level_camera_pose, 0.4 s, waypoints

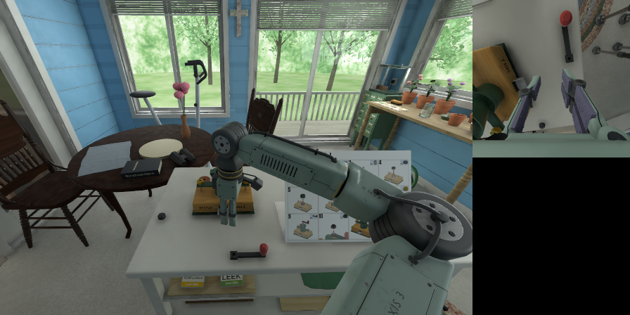R -17 423 400, -1 100 1, -21 1 -98, 38. Base. Camera 551, 0 50 87, 100 0 0
R496606350499600501479501402038 B500500500

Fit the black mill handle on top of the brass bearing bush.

R498624336498600500503500400038
